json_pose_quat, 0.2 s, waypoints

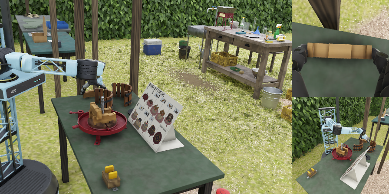R 290 626 51, -39 32 -86, 61 79 1, 128, tips 0 -78 177, 30 115 165, 0 74 180, -30 118 162. Base. Camera 1347 -1261 909, -28 88 -38, 94 33 6
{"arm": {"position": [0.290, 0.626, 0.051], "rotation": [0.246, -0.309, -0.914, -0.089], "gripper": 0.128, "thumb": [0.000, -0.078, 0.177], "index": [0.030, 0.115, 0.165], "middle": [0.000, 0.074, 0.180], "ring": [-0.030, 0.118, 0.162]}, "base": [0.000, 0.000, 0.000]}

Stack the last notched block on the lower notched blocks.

{"arm": {"position": [0.290, 0.626, 0.092], "rotation": [0.246, -0.316, -0.912, -0.091], "gripper": 0.113, "thumb": [0.000, -0.049, 0.179], "index": [0.030, 0.104, 0.172], "middle": [0.000, 0.031, 0.179], "ring": [-0.030, 0.106, 0.170]}, "base": [-0.001, 0.000, 0.000]}
